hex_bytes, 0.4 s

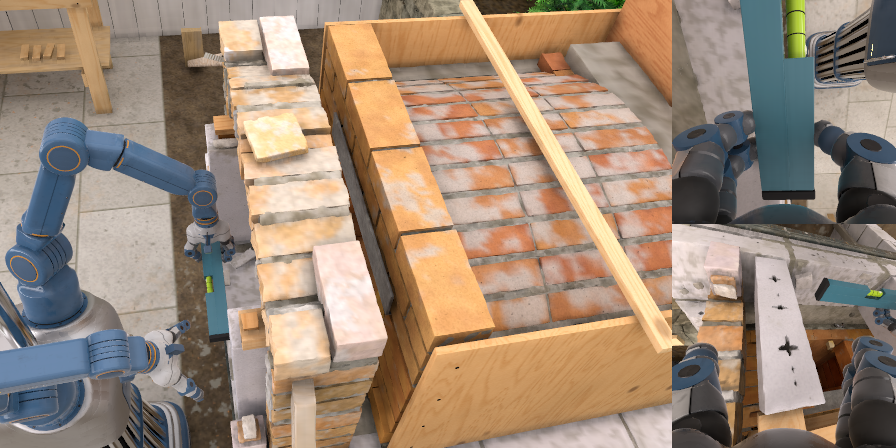R -198 1167 545, 47 81 35, -37 -18 91, 115, tips 0 -72 115, 15 71 117, -15 71 118. L -205 1334 927, 6 98 -17, -98 2 -20, 43, tips 0 34 115, 14 -32 117, -15 -32 116. Camera 1513, 7 78 62, 100 -9 0

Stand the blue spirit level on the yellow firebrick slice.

8008008008008008000008008008008008008008008008008AC9374D3800800800BFF8008008008118077F98057FE812
